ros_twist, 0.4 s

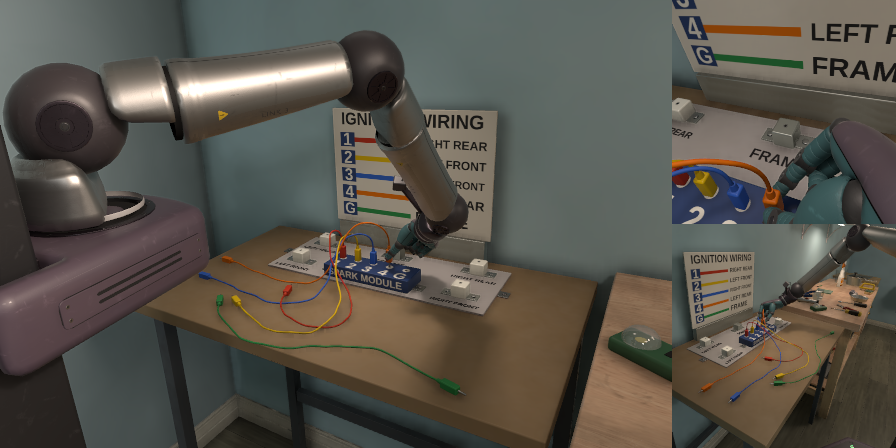R 673 -135 71, 1 67 -74, 100 -3 -2, 2, tips 15 33 124, 16 56 126, 6 45 63, -10 43 56, -22 42 51. Base. Camera -294 -489 503, 84 43 -33, 44 -90 -5

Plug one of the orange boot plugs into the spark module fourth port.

twist: {linear: {x: 0.000, y: 0.000, z: -0.001}, angular: {x: 0.00, y: 0.00, z: 0.00}}
gripper: {position: 0.000}
thumb: {thumb_x: 0.000, thumb_y: 0.000, thumb_z: 0.000}
index: {index_x: 0.000, index_y: 0.000, index_z: 0.000}
middle: {middle_x: 0.000, middle_y: 0.000, middle_z: 0.000}
ring: {ring_x: 0.000, ring_y: 0.000, ring_z: 0.000}
little: {little_x: 0.000, little_y: 0.000, little_z: 0.000}
cmd_vel: {linear: {x: 0.000, y: 0.000}, angular: {z: 0.000}}
